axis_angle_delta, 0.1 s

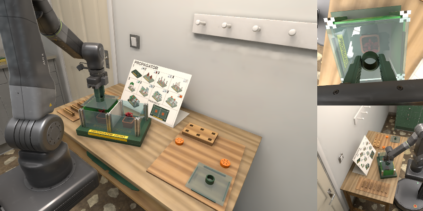R 395 124 174, 0 0 -100, 92 40 0, 31. Base. Camera -89 -568 600, 71 50 -50, 60 -80 4

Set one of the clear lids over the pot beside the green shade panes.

position: -0.1 -0.1 -0.2; gripper: 0.0
base: 0.0 0.0 0.0
